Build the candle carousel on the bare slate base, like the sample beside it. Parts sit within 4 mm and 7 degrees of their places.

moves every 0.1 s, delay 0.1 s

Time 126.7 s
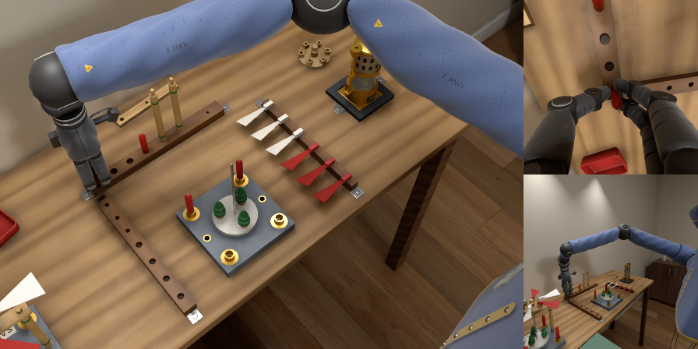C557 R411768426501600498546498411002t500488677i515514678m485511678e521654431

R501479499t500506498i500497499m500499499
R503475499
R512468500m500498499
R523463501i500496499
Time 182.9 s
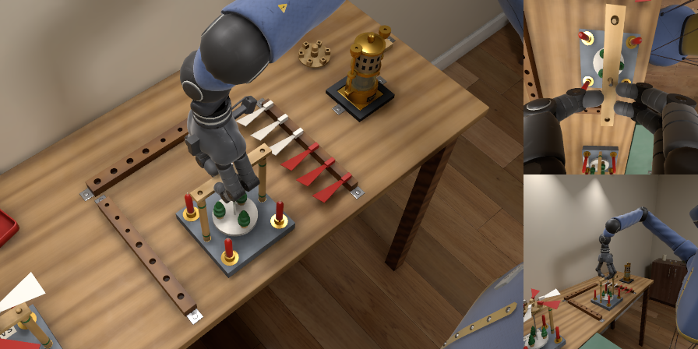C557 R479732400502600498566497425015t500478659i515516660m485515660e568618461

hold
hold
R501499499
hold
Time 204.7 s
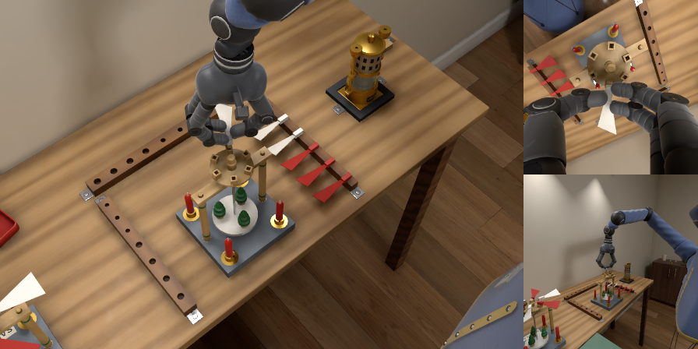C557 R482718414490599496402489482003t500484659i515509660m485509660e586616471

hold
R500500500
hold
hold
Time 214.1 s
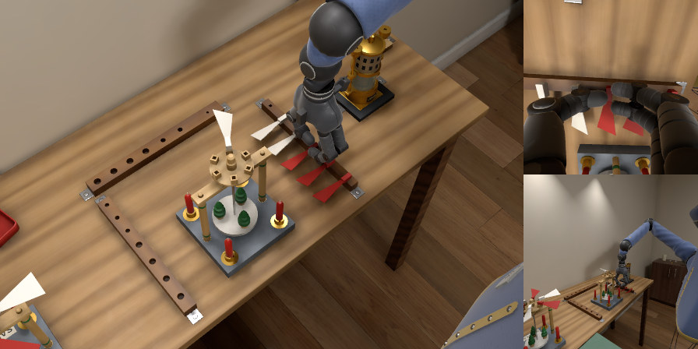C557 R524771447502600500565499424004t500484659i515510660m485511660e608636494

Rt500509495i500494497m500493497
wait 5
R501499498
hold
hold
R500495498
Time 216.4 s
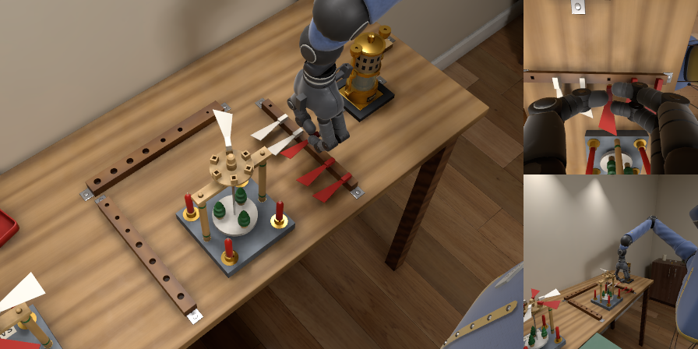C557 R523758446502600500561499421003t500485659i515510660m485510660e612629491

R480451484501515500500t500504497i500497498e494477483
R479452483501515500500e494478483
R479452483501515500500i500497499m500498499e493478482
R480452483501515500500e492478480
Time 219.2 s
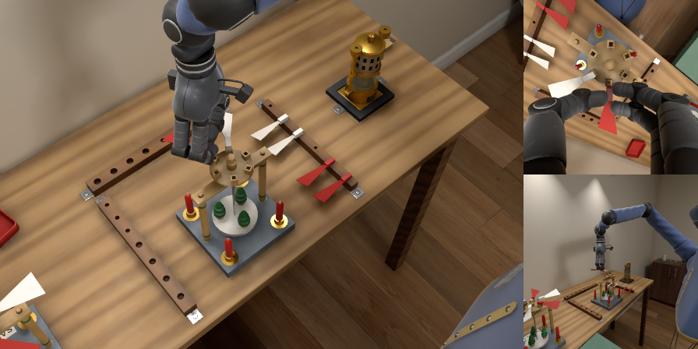C557 R474718408502599490466491406003t500485659i515510661m485511660e575610458

R500501499
R500502500499501500500
R500502499
R500501499
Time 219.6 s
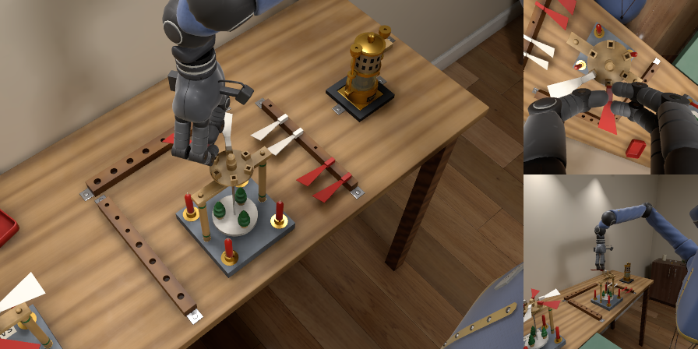C557 R474718408502599489466491406003t500485659i515510661m485511660e575610459

R500500498
hold
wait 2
R501500499
R501501499
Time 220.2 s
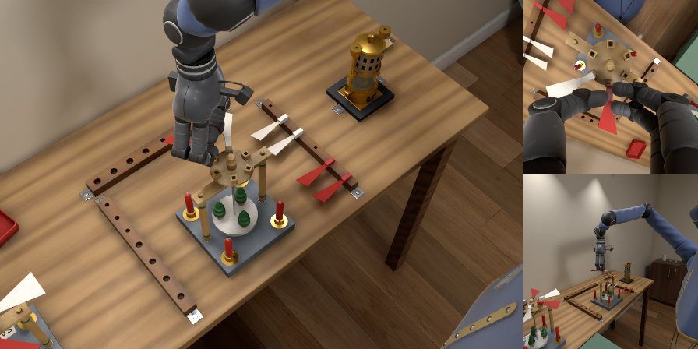C557 R474719408502599489466490407003t500485659i515510661m485511660e575611459

R500502499
R500503499
R500504498
R500504498
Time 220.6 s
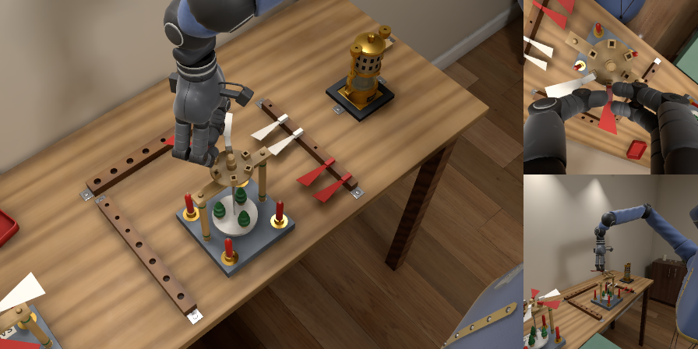C557 R474720408502599489466490407003t500485659i515510661m485511660e575612460

R500504498
R501504498
hold
R500500499
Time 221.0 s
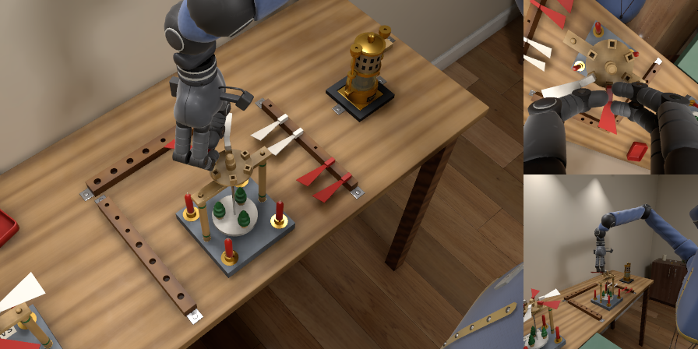C557 R474722408502599489465490407003t500485659i515510661m485511660e574613460

hold
hold
hold
hold
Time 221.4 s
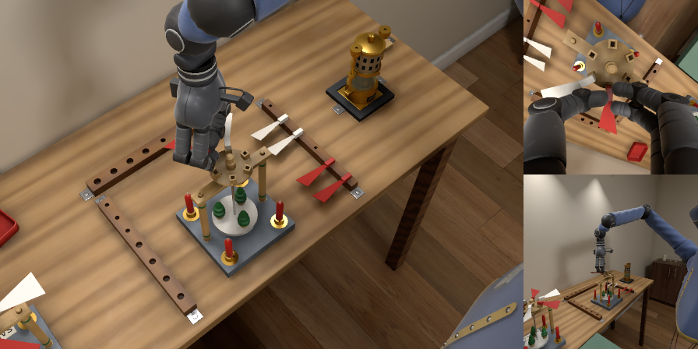C557 R474723408502599489466490407003t500485659i515510661m485511660e574613460

hold
hold
hold
hold
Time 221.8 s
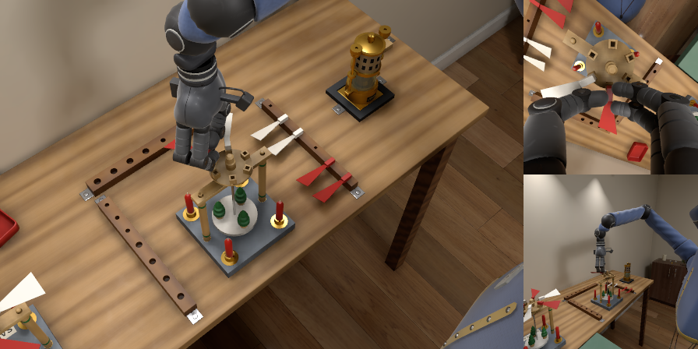C557 R474723408502599489465490407003t500485659i515510661m485511660e574613460

hold
hold
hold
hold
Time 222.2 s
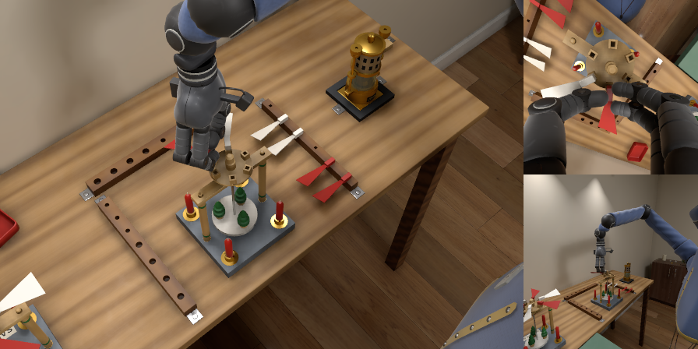C557 R474723408502599489466490407003t500485659i515510661m485511660e574613460

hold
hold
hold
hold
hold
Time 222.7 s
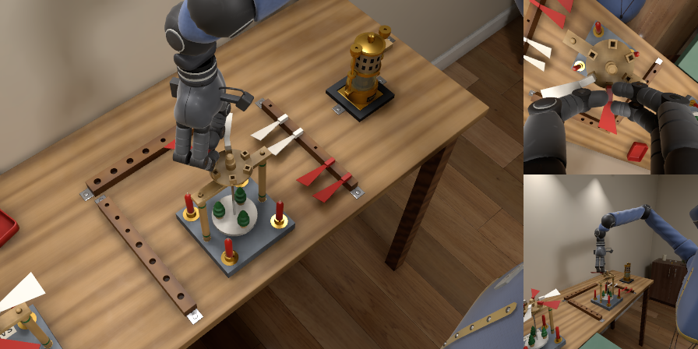C557 R474723408502599489466490407003t500485659i515510661m485511660e574613460

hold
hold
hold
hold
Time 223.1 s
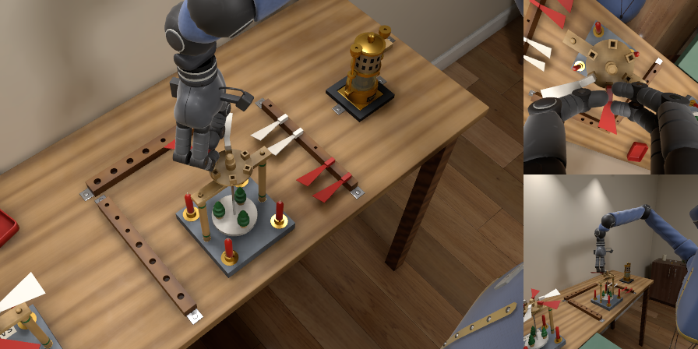C557 R474723408502599489466490407003t500485659i515510661m485511660e574613460

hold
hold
Rt500502499i500497498m500497498
hold
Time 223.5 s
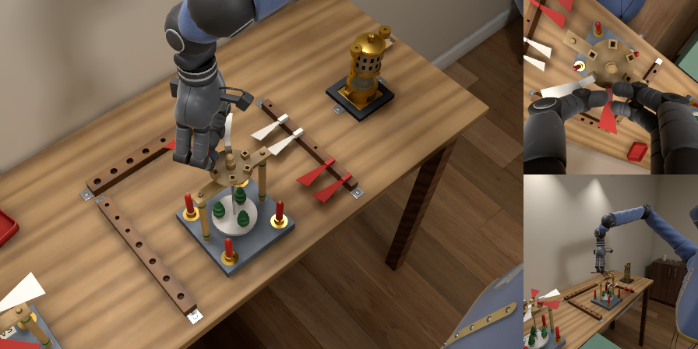C557 R474723408502599489465490407003t500485659i515510661m485511660e574613460

hold
hold
hold
hold
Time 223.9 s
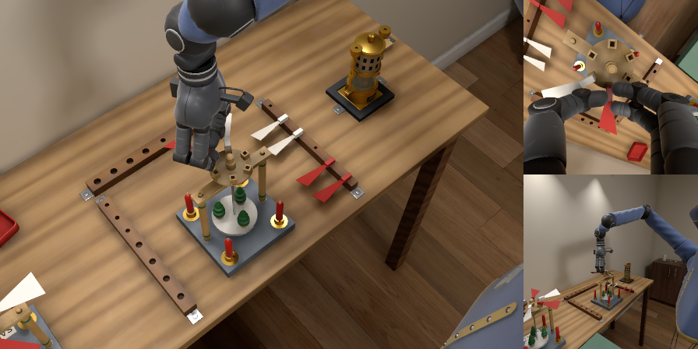C557 R474723408502599489466490407003t500485659i515510661m485510660e574613460

hold
hold
hold
hold
hold
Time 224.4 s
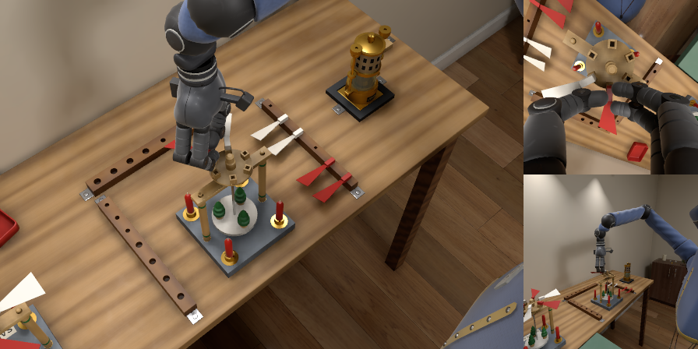C557 R474723408502599489466490407003t500485659i515510661m485510660e574613460

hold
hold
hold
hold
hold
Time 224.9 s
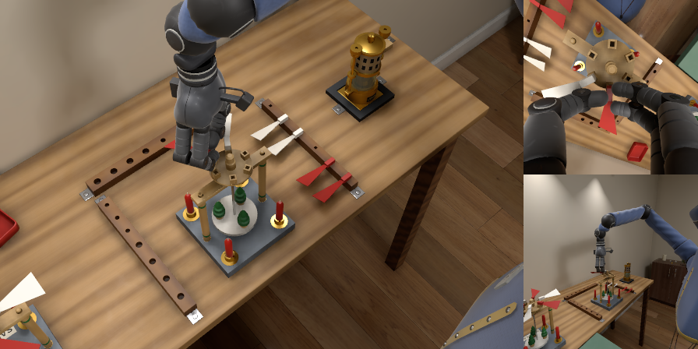C557 R474723408502599489466490407003t500485659i515510661m485510660e574613460

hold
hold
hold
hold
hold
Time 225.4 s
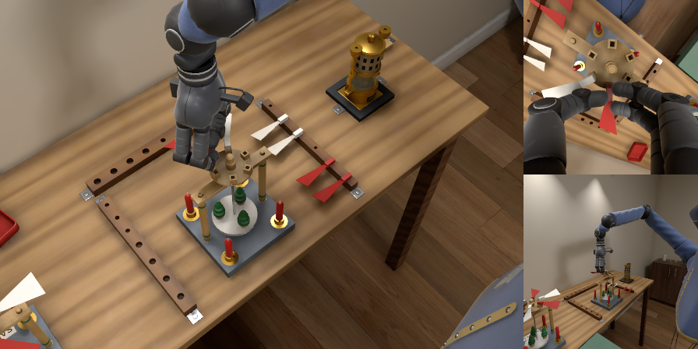C557 R474723408502599489466490407003t500485659i515510661m485510660e574613460

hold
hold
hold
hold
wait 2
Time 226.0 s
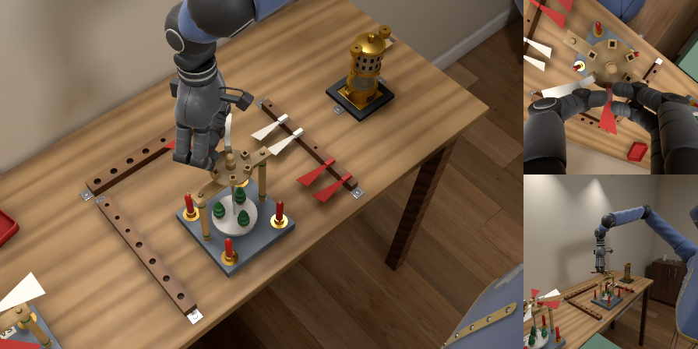C557 R474723408502599489466490407003t500485659i515510661m485510660e574613460

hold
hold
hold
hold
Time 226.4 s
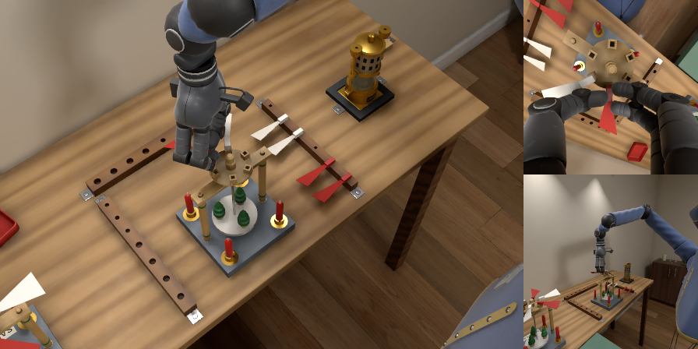C557 R474723408502599489466490407003t500485659i515510661m485510660e574613460

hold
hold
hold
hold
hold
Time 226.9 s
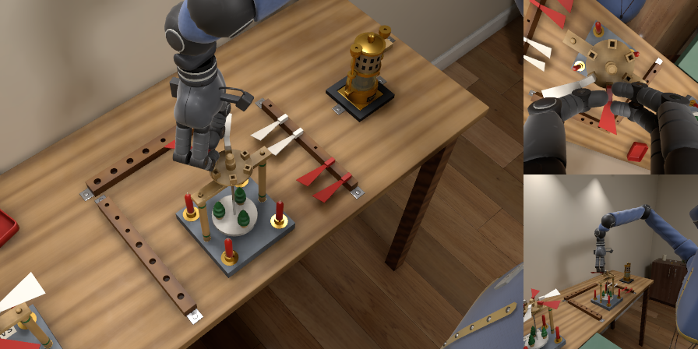C557 R474723408502599489466490407003t500485659i515510661m485510660e574613460

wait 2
Rt500502499i500498499m500498499
Rt500501500i500499500m500499500
Rt500499500i500501500m500501500
Rt500497500i500503500m500503500
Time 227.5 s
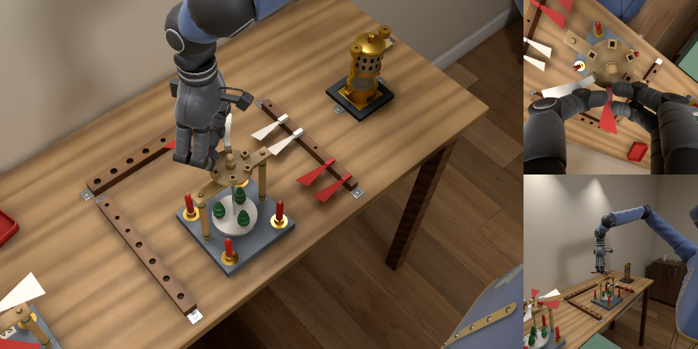C557 R474723408502599489466490407003t500485659i515510661m485510660e574613460

Rt500496500i500504500m500504500
Rt500490500i500512500m500512500
Ri500511500m500511500
Rt500494499
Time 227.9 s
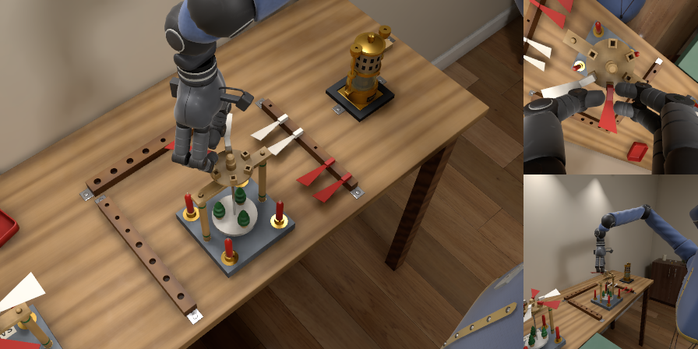C557 R474723408502599489465490407017t500478659i515517661m485518660e574613460

hold
hold
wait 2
R501495499500499500500
R501483500500497500500e506490495
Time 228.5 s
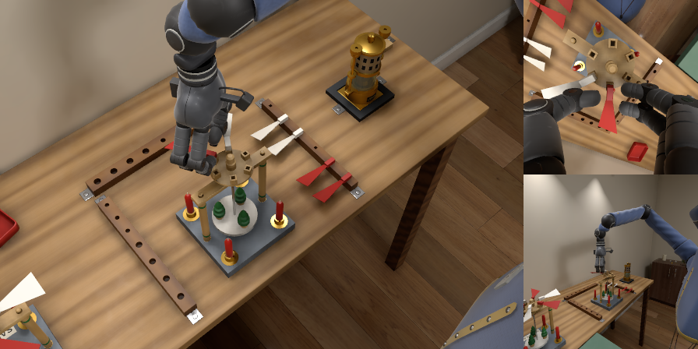C557 R474723408502599489466490407026t500474658i515523661m485523660e574613461

R505475506500494501500
R515482522500489501500
R525496538500486500500
R529504546500485500500e529496514
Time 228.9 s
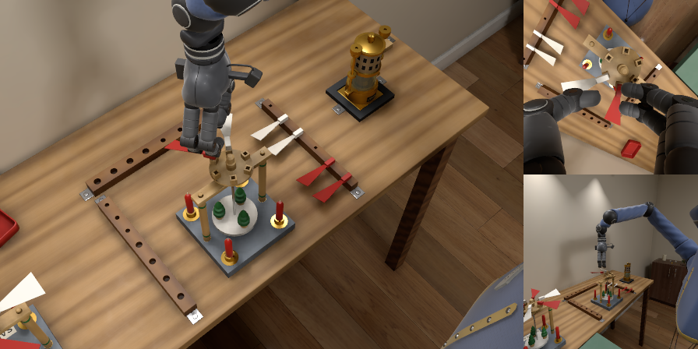C557 R478716415502599489477490403026t500474658i515523661m485523660e580608460

R529507546500485500500e529496512
R529507545501485500500
R529507545501484500500
R529508545501484500500e526499511
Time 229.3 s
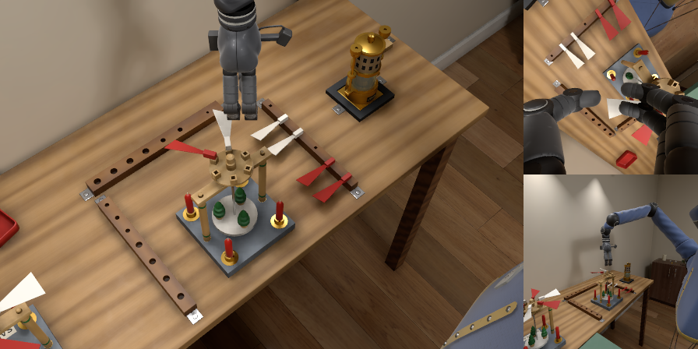C557 R490719436504599490500490401026t500474658i515523661m485523660e594607467

R529510546501485500500e525504514
R528514544501484501500e522515523
R525522540501483500500e517519523
R520533532501482500500e509521522
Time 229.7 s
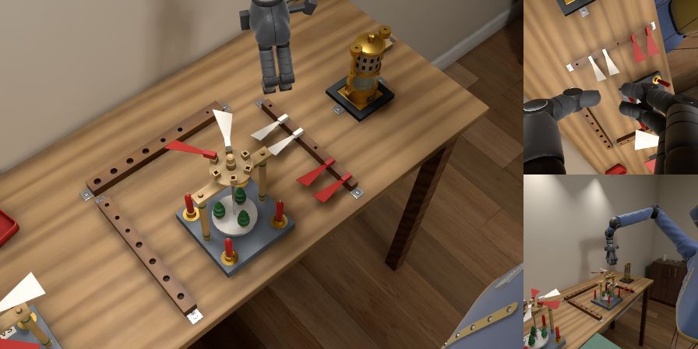C557 R502725456505599491524490403026t500474658i515523661m485523660e606610474

R515543522501481500500e501531526
R509551512501482500500
R503554505501484501500e489540525
R501554500500485501500e487541524
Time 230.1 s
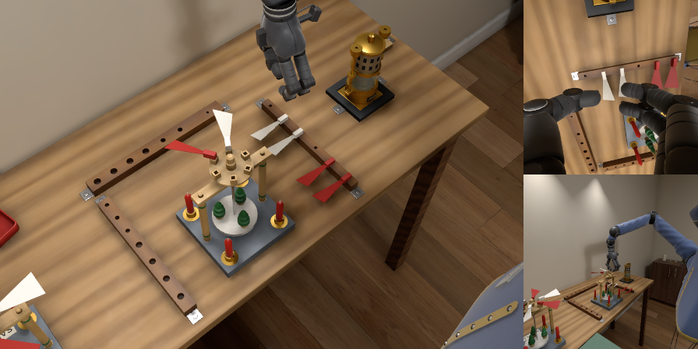C557 R508745466508599493549490413026t500474658i515523661m485523660e607621484

R501552498500486501500
R501543498501490501500
R501531498501494501500e492525511
R501515498500497500500e497518509
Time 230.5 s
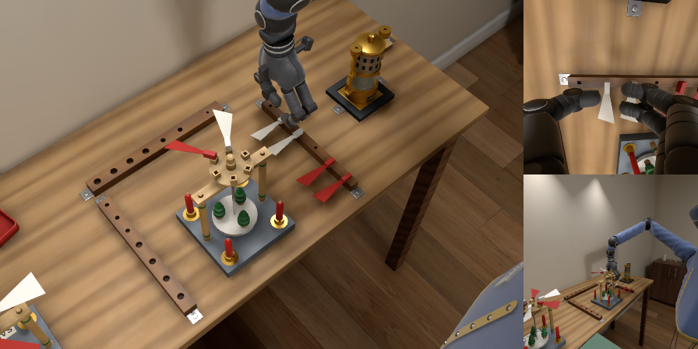C557 R508766466508600495564491423026t500474658i515523661m485523660e602635492

R500504499500499500500
hold
R500498498
hold
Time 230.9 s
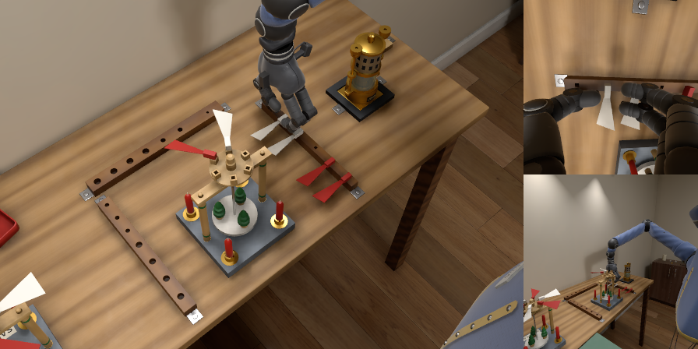C557 R508768466508600495565491425026t500474658i515523661m485523660e600639493

Rt500504500i500497499m500498500
R500502499t500507500i500494499m500495500
R500507499500500501500
R500508499i500495500m500495500
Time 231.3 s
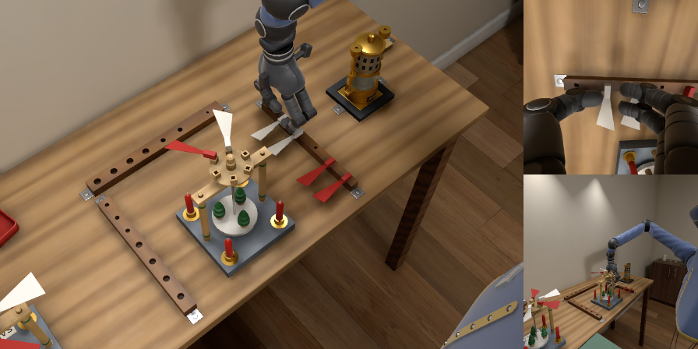C557 R508769466508600495565491425019t500479658i515520660m485521660e600639494

R500504499t500502500i500495500m500495500
Rt500502500i500495500m500495500
Rt500503500i500495500m500495500
Rt500504500i500495500m500495500
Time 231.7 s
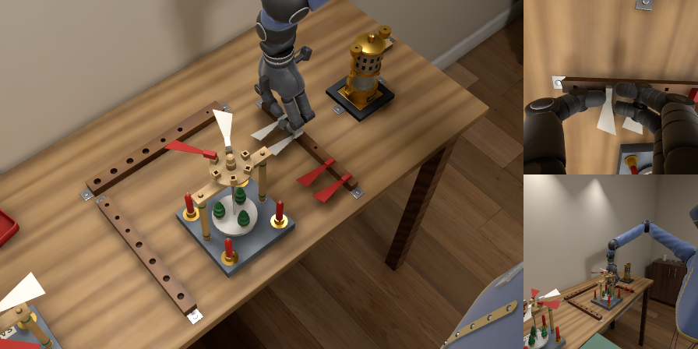C557 R508771466507600494565491425010t500482658i515514660m485515660e600641494

Rt500504500i500495500m500495500
Rt500499500i500495500m500495500
Ri500496500m500498500
Rt500503498i500499499m500498499
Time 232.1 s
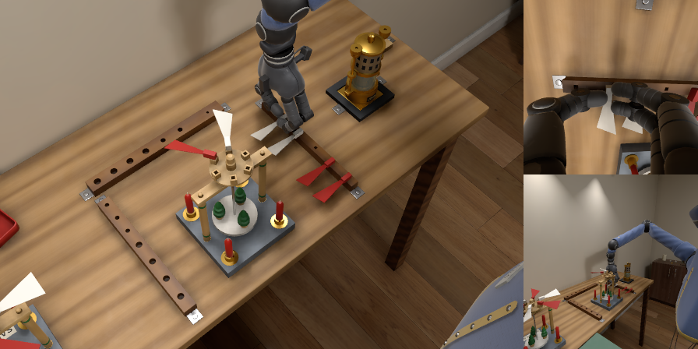C557 R508771466507600494565491425004t500483659i515509660m485510661e600641494

Rt500507497i500498498m500497498
Rt500510495i500496496m500495496
Ri500495496
Rt500510495i500493496m500493496
hold
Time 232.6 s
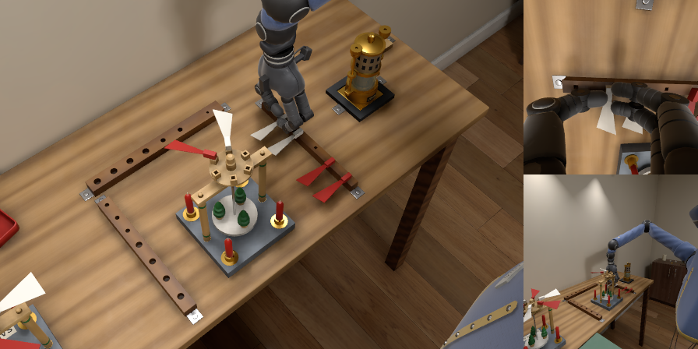C557 R508771466507600494565491425004t500484659i515510660m485511660e600641494

hold
R500497498t500509495
R500494498
R500491498
R501489498
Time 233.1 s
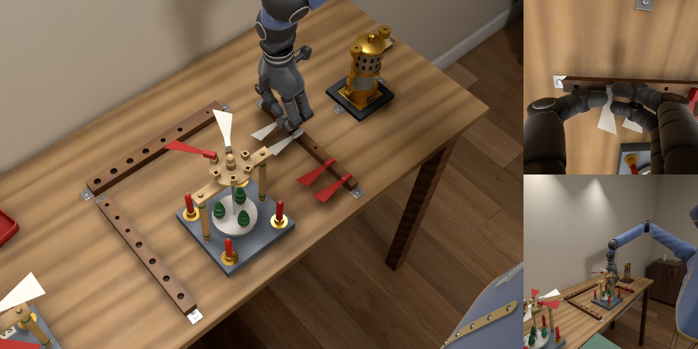C557 R508770466507600494565491425003t500485659i515510660m485510660e601640494

R501487498
R500485498
R500488499
R500494499
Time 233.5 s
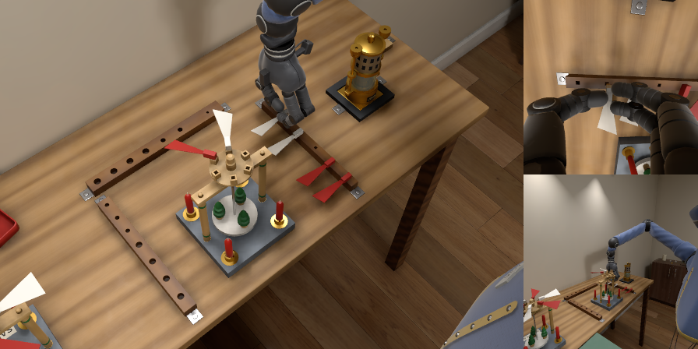C557 R508765466507600494565491425003t500485659i515510660m485510660e602638494

hold
hold
R500486496t500508496m500494497
R500473492t500506497i500494497m500495498e504486493
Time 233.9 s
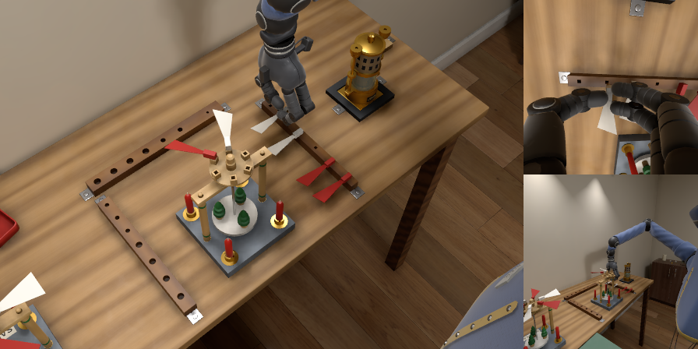C557 R508764466507600494565491425003t500485659i515510660m485510660e602638493

R500463482499500500500t500505497i500495497m500496498e504481490
R500459473t500505497m500497498e503480489
R500457468t500504498i500496498m500498499e502480488
R500458467499500499500e501480487
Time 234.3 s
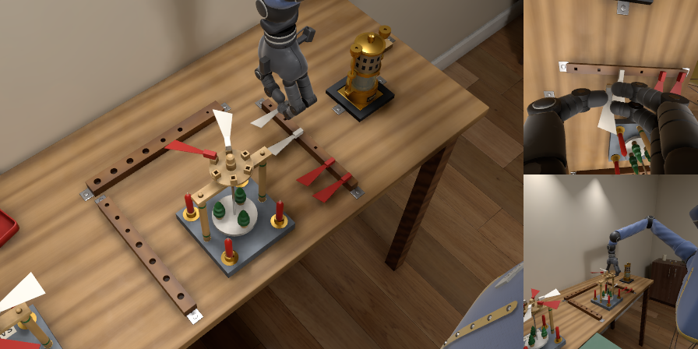C557 R508751459507600494565491425003t500485659i515510660m485510660e605630489

R500458467e500480486
R499457467t500503498i500497498e500480486
R498458466e499481485
R496459466498500499500e497482484
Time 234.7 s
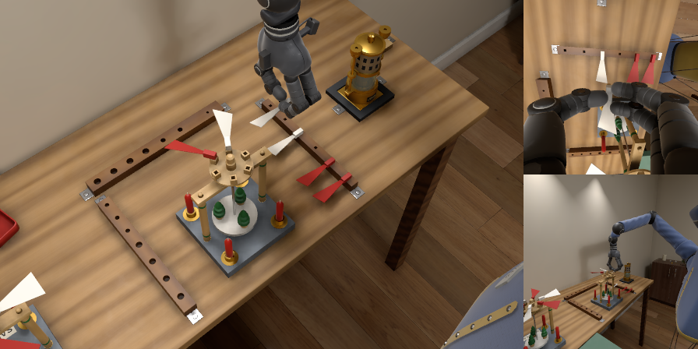C557 R508733445507600493565490425003t500485659i515510660m485510660e605620483

R493461464m500499499e496474477
R490463463e494469470
R485467461499500500500e488475472
R480472460e481485478
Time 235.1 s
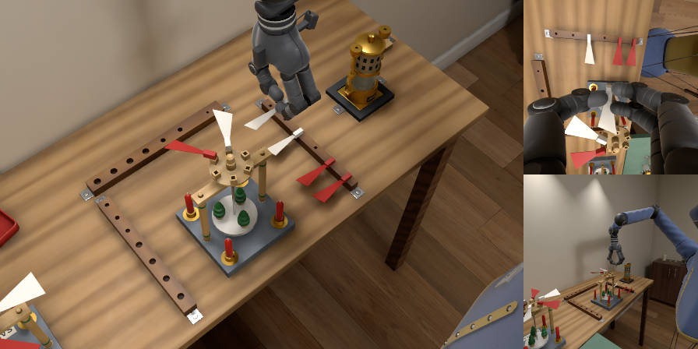C557 R506716430508599492565489425003t500485659i515510660m485510660e604608472

R473480461498501500500e472493481
R468489463e466498481
R464497464e461502480
R461501465499500500500e458505480
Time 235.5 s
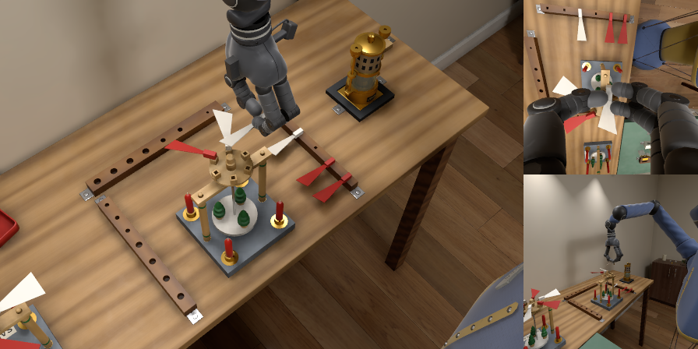C557 R495708414508599490564487424003t500485659i515510660m485510660e593603462

R461506467e459508482
R466511471499500500500e463511486
R480519482e474515497
R492523492499500501500e486516507
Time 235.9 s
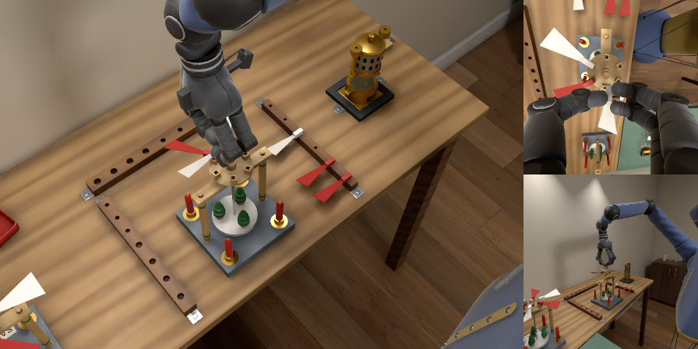C557 R479710400509599489564486425003t500485659i515510660m485510660e575605452

R499516498
hold
hold
hold
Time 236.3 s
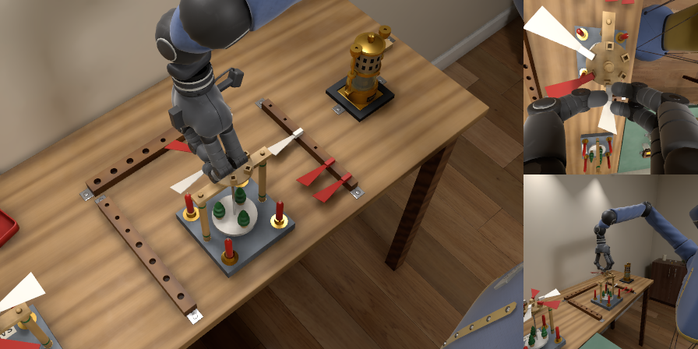C557 R476717399508599488564485425003t500485659i515510660m485510660e571609454

R499502498501501502500
R499504498502502503500
R500503498
R500501498501501501500
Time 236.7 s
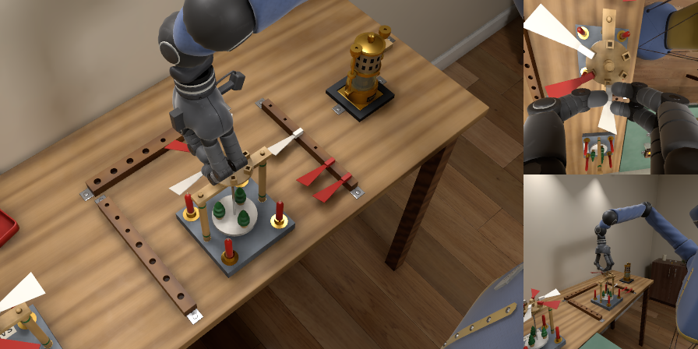C557 R476718398506599489564488424003t500485659i515510660m485510660e572610455

hold
R500500498
hold
hold
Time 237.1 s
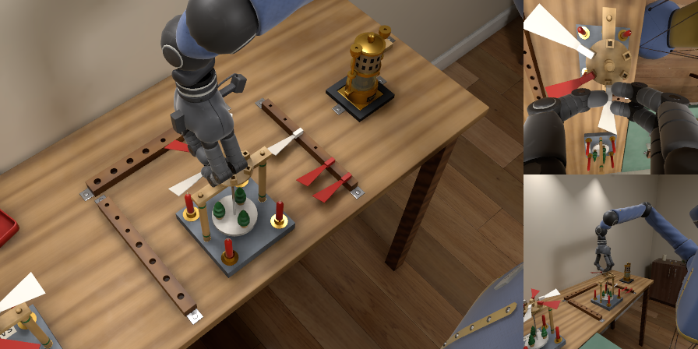C557 R476719398505599490563489423003t500485659i515510660m485510660e572610455

R500499499
R500500499
R500502499
R501504498
R501504498
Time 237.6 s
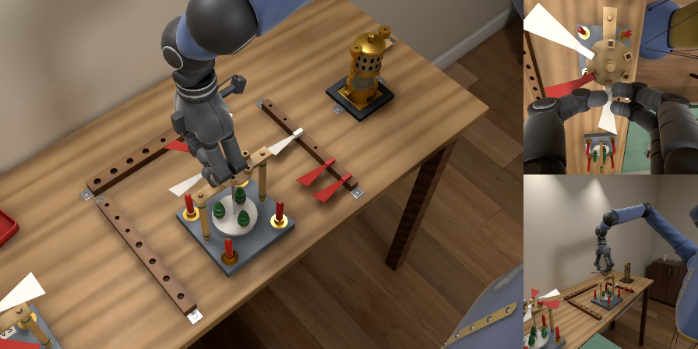C557 R476720398505599490563489423003t500485659i515510660m485510660e571610455

R500504498
R500505498
R500505498
hold
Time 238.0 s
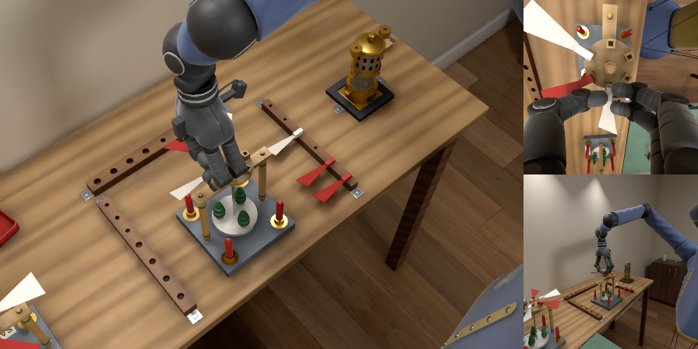C557 R476722398505599490563489423003t500485659i515510660m485510660e571612456

R501500499
hold
hold
Rt500502499i500497498m500499500
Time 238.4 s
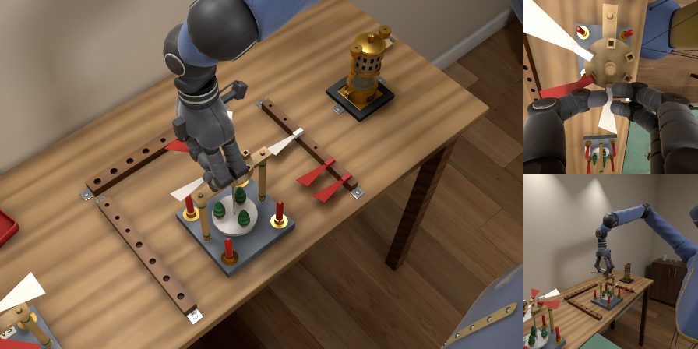C557 R476723398505599490563489423003t500485659i515510660m485510660e571612456

Rt500501500i500499500
Rt500499500i500501500m500501500
Rt500497500i500502500m500502500
Rt500496500i500504500m500504500
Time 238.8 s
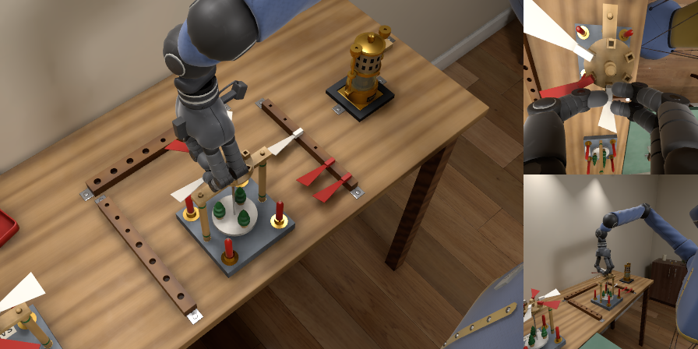C557 R476723398505599490563489423003t500484659i515510660m485510660e571612456

Rt500493500i500510500m500509500
R500499498t500492500i500512500m500512500
hold
Rt500497500
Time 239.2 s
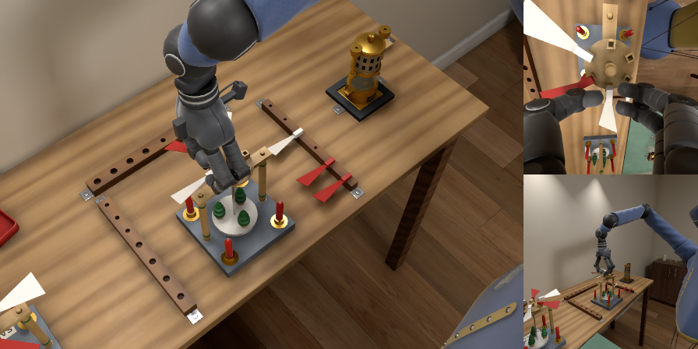C557 R476723398505599490563489423021t500476659i515520660m485520660e570612457

Rm500502500
hold
hold
R500497499
R501486499
